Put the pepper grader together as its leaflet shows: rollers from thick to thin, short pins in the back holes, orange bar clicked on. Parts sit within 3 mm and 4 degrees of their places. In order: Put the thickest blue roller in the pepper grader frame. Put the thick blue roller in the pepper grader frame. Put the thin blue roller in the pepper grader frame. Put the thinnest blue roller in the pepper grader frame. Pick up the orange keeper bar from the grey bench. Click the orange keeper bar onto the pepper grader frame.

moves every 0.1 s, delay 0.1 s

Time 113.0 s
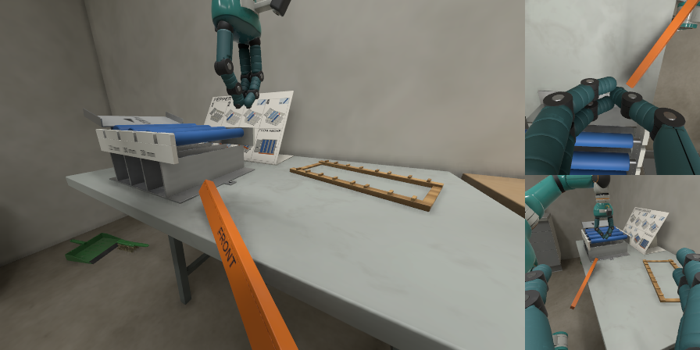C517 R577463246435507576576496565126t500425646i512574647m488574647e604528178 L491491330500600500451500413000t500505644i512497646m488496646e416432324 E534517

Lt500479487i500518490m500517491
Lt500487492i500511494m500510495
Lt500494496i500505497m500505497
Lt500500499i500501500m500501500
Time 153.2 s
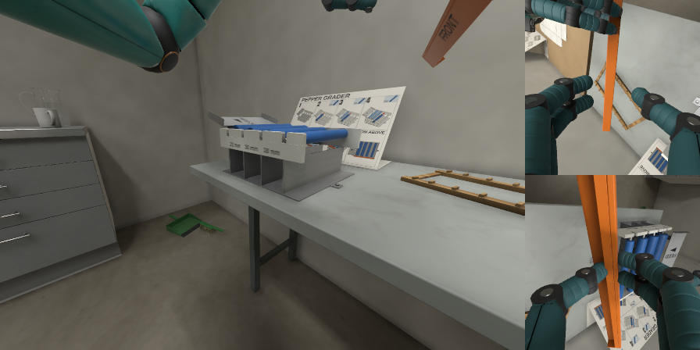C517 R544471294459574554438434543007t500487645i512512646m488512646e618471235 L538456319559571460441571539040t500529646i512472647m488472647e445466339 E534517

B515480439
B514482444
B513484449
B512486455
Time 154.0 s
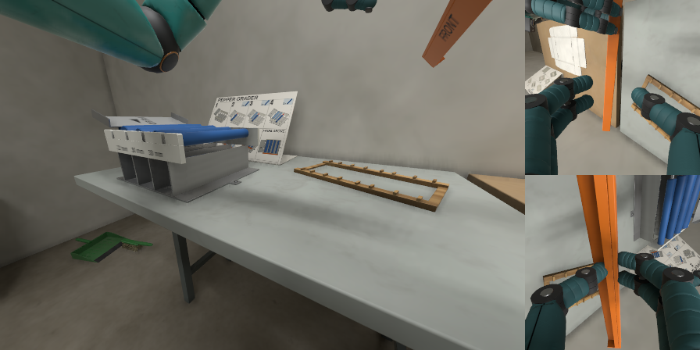C517 R544471294459574554438434543007t500487645i512512646m488512646e620471233 L538456319559571460441571539040t500529646i512472647m488472647e448466340 E534517

B503496488
hold
hold
hold
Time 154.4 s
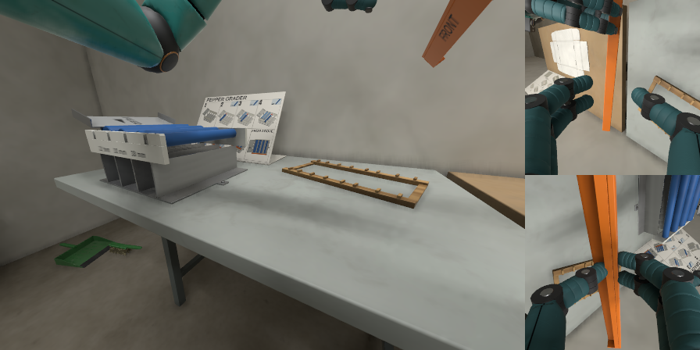C517 R544471294459574554438434543007t500487645i512512646m488512646e621471232 L538456319559571461441571539040t500529646i512472647m488472647e450466340 E534517

hold
hold
L502505496500501499500
L504510492499501497500
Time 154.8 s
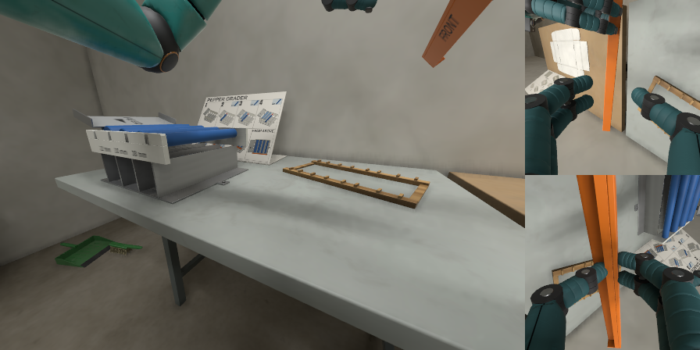C517 R544471294459574554438434543007t500487645i512512646m488512646e621471232 L538456319559571460441571539040t500529646i512472647m488472647e450466340 E534517

L508514489498501496500
L510515487499502497500
L511515489499501498500
L510513491
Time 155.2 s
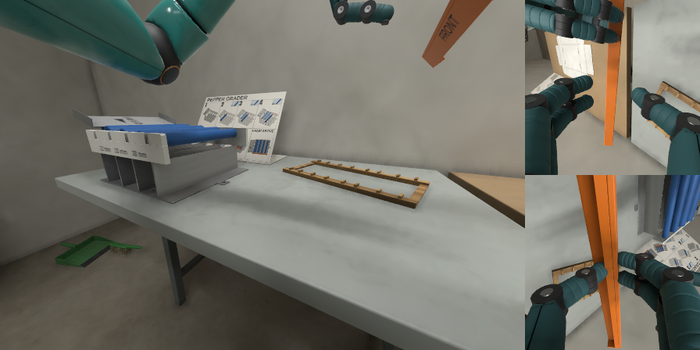C517 R544471294459574554438434543007t500487645i512512646m488512646e621471232 L542462314561567458446574540040t500529646i512472647m488472647e450472340 E534517

L510512492
L510511493
L509510494
L507508495
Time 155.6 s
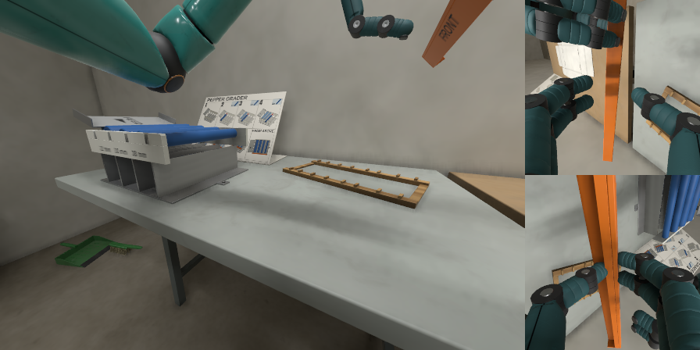C517 R544471294459574554438434543007t500487645i512512646m488512646e621471232 L546467311562566458446575539040t500529646i512472647m488472647e453475340 E534517

L504505497
Rt500513494i500489495m500488495
hold
hold
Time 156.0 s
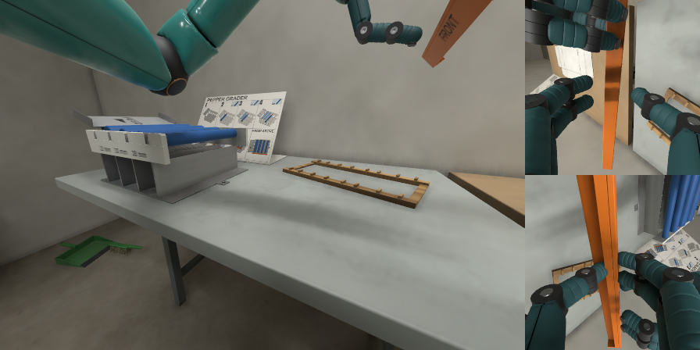C517 R544471294459574554438434543007t500487645i512512646m488512646e621471232 L548469309562566458446575539040t500529646i512472647m488472647e454476340 E534517

L501500499501501501500
L502501497502501502500
L502502495503500503500
L502503495502500503500
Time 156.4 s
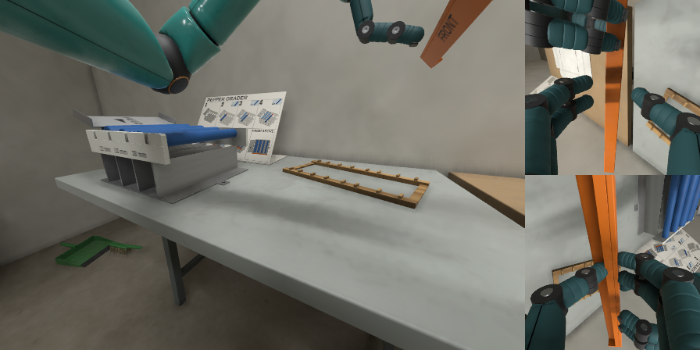C517 R544471294459574554438434543007t500487645i512512646m488512646e621471232 L548469309560568458445573540040t500529646i512472647m488472647e455476340 E534517

L503504496501500502500
L503504497501500501500
L502502498
hold
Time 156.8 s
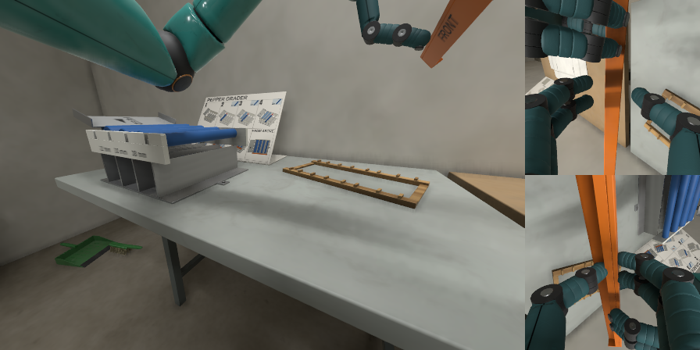C517 R544471294459574554438434543007t500487645i512512646m488512646e621471232 L549471307558571460443571542040t500529646i512472647m488472647e457475340 E534517

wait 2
Lt500495500i500506500m500505500
hold
Lt500495500i500506500m500505500
Lt500495500i500506500m500505500
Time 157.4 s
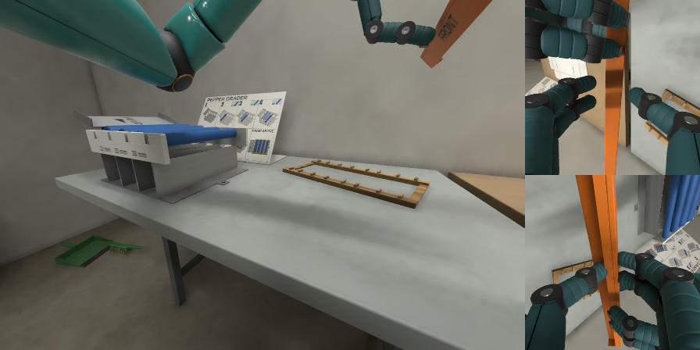C517 R544471294459574554438434543007t500487645i512512646m488512646e621471232 L549471307558571460443571542032t500525646i512476647m488476647e457475340 E534517

Lt500495500i500506500m500505500
Lt500495500i500506500m500505500
Lt500495500i500506500m500505500
Lt500495500i500506500m500505500
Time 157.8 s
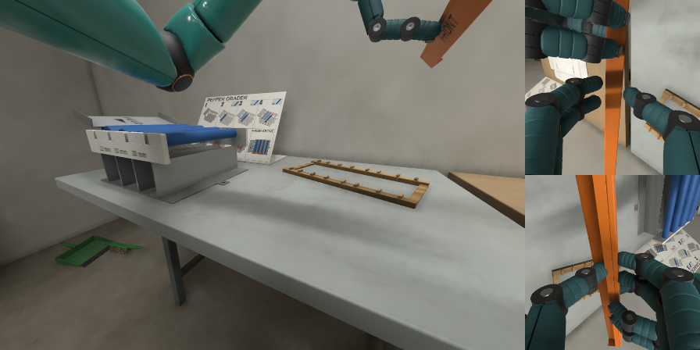C517 R544471294459574554438434543007t500487645i512512646m488512646e621471232 L549471307558571460443571542021t500519646i512483647m488481647e457475340 E534517

Lt500495500i500506500m500505500
Lt500499500i500501500m500505500
Li500501499m500506500
Lt500491497i500508497m500506498
Lt500476488i500520491m500516492
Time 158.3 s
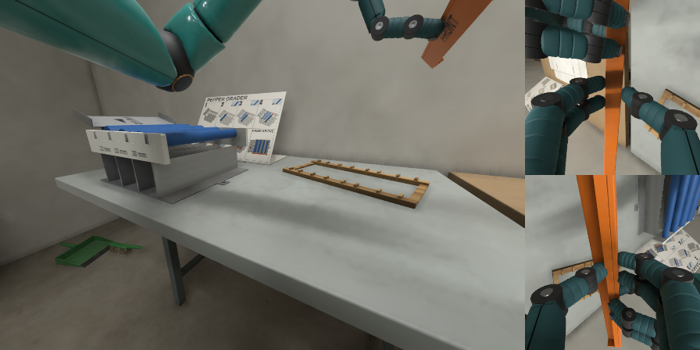C517 R544471294459574554438434543007t500487645i512512646m488512646e621471232 L549471307558571460443571542015t500518646i512485648m488486647e457475340 E534517

Lt500464478i500529485m500525486
Lt500462475i500531483m500528484
hold
hold
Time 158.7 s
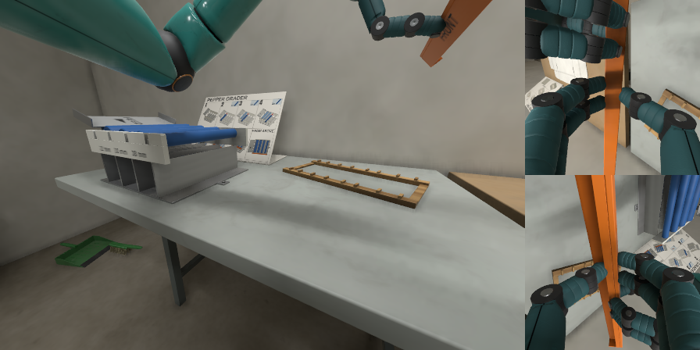C517 R544471294459574554438434543007t500487645i512512645m488512646e621471232 L549471307558571460443571542011t500515645i512487647m488487646e457475340 E534517

Rt500507498i500494498m500494498 Lt500464477
Rt500501500i500499500m500499500
Rt500499500i500502500m500502500
Rt500498500i500503500m500503500
Rt500497499i500504499m500504499
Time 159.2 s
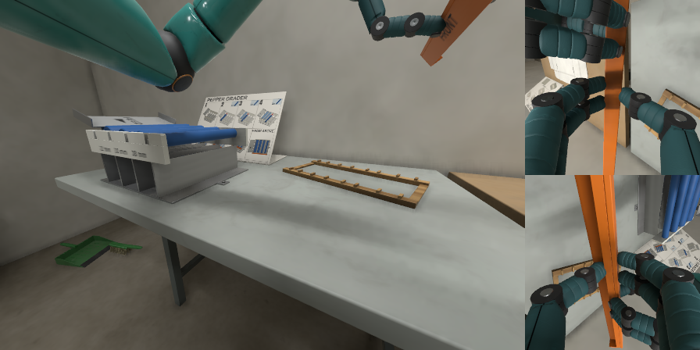C517 R544471294459574554438434543010t500485646i512513646m488513647e621471232 L549471307558571460443571542010t500514645i512487647m488487646e457475340 E534517

Rt500492499i500508500m500508500 L500500500
Rt500491500i500508501m500509501
Ri500507501
hold
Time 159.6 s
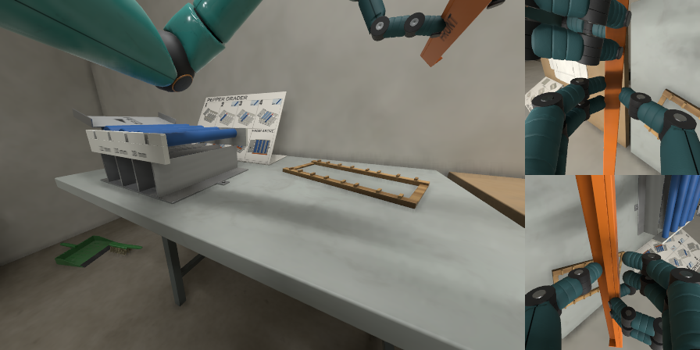C517 R544471294459574554438434543024t500479645i512519646m488520646e621471232 L549471307558571460443571542010t500514645i512487647m488487646e457475340 E534517

hold
R501497498
R504492494i500501500
R508486490
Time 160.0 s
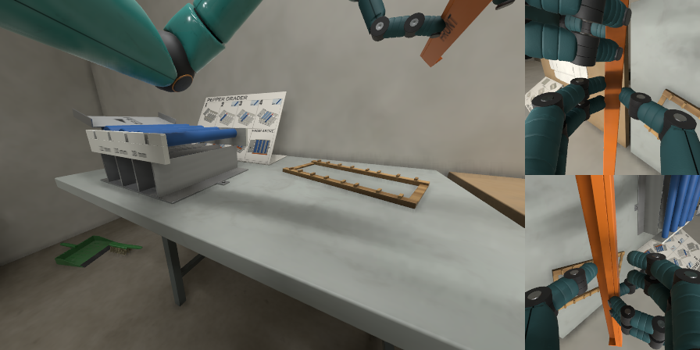C517 R544470294459574554438434543031t500475645i512523646m488523647e621471232 L549471307558571460443571542010t500514645i512487647m488487646e457475340 E534517

R511481486
R515478481
R519478477
R524483472
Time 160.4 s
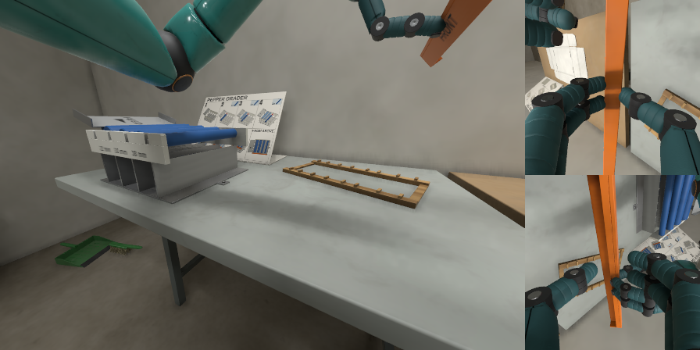C517 R549463288459574554438434543031t500475645i512524646m488523647e623467227 L549471307558571460443571542010t500514645i512487647m488487646e457475340 E534517

R531491467
R535497464
R537499462
R537500462
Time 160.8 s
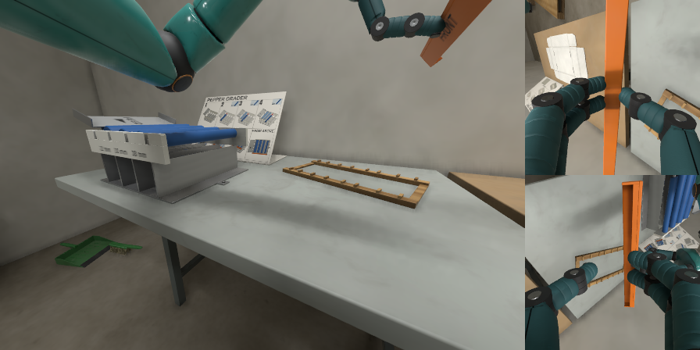C517 R563458272459573554438434542031t500475645i512524646m488523647e629467210 L549471307558571460443571542010t500514645i512487647m488487646e457475340 E534517

R538501462e502517455
R537501463e499520464
R535501464e497516464
R529501470e496507463
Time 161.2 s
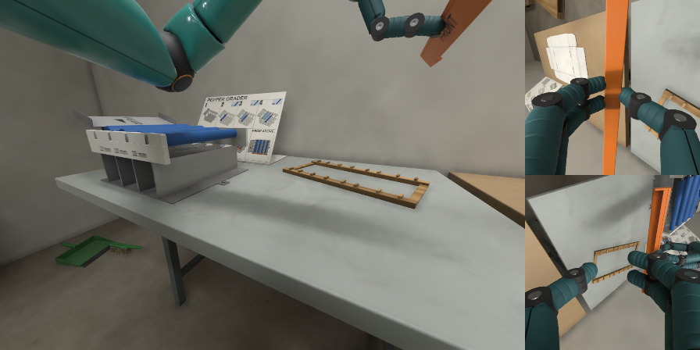C517 R578458258459573554438434542031t500475645i512524646m488523647e630474191 L549471307558571460443571542010t500514645i512487647m488487646e457475340 E534517

R520500479e496500469
R511500489e497497481
R505500497
hold
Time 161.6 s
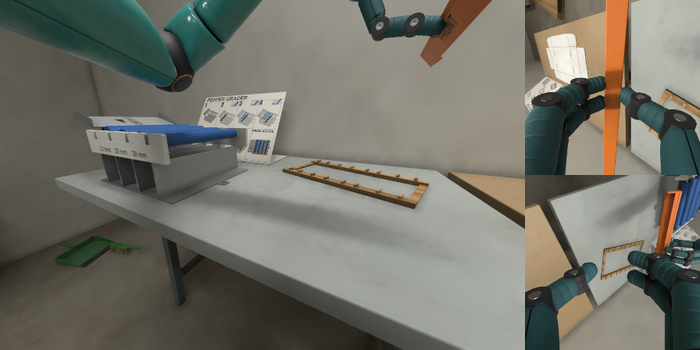C517 R587458248459573554438434542031t500475645i512524646m488523647e629476178 L549471307558571460443571542010t500514645i512487647m488487646e457475340 E534517

hold
hold
L493501502499497502500
L484502504499494503500
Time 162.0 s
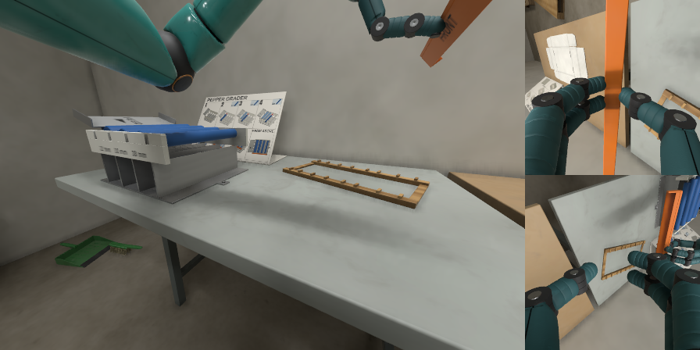C517 R587458248459573554438434542031t500475645i512524646m488523647e629476178 L549471307558571460443570542010t500514645i512487647m488487646e457475340 E534517

L474502507499491505500t500465477m500529483
L467503509498488506500
L461504511498486507500
L457505512498484509500
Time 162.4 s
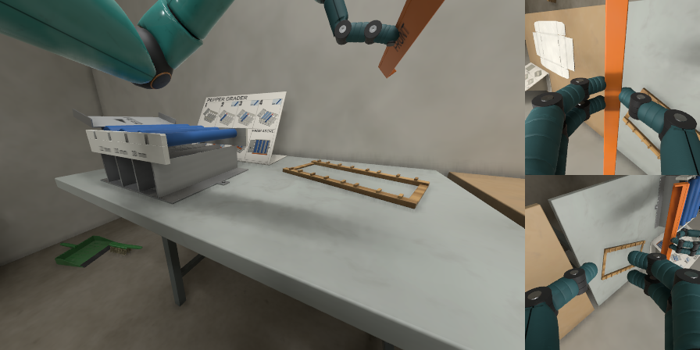C517 R587458248459573554438434542031t500475645i512524646m488523647e629476178 L539472310558574466433567533010t500514645i512487647m488487646e447473340 E534517

L455505512497484509500
L455505512497484509500e450483487
L455505513498484509500e450480483
L455505513498484509500e453482480
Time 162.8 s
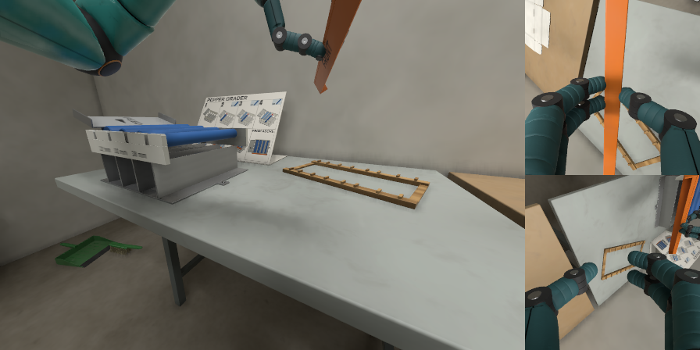C517 R587458248459573554438434542031t500475645i512524646m488523647e629476178 L518475316555581479419557510010t500514645i512487647m488487646e426469336 E534517

L455506513497483509500e454479475
L456505513497483509500e454475470
L460504511498485508500e463478471
L464504509498488508500e477497482
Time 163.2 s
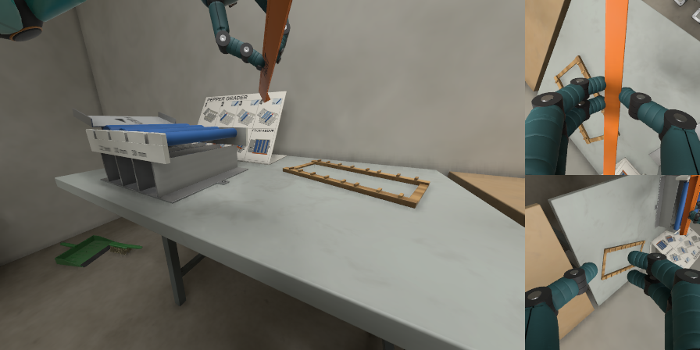C517 R587458248459573554438434542031t500475645i512524646m488523647e629476178 L501477321549586487413548489010t500514645i512487647m488487646e405459325 E534517

L464505509498488508500e488519493
L460506512498485509500e491530497
R500500500 L456506513498483509500e490528494
L456506513498483509500e487516489
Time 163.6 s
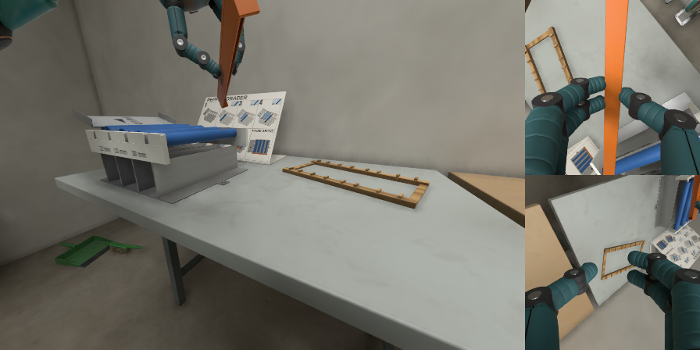C517 R587458248459573554438434542031t500475645i512524646m488523647e629476178 L482479326539592495413536467010t500514645i512487647m488487646e398464320 E534517

L456507513497484510500e482505484
L456506514497484510500e481499482
L455506514498483510500e480498481
L455506513498483509500e481498481
